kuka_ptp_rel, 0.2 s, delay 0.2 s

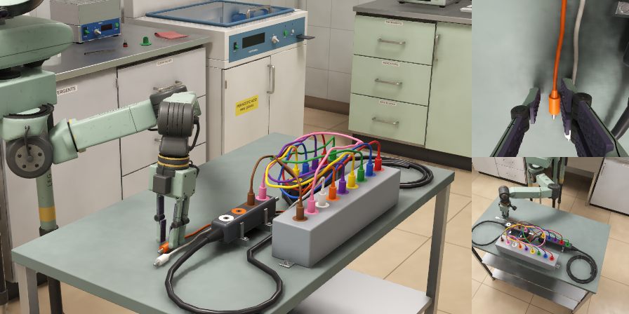R joints -52 104 76 102 69 94 -150, 706 -44 876, 1 -13 -99, 100 10 0, 26. Torso joints 530. Base. Camera 1684 -1161 1576, -55 76 -33, 81 59 1

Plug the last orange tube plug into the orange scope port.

PTP_REL {A1 0.01, A2 -0.23, A3 0.34, A4 0.17, A5 0.27, A6 -0.29, A7 -0.02}
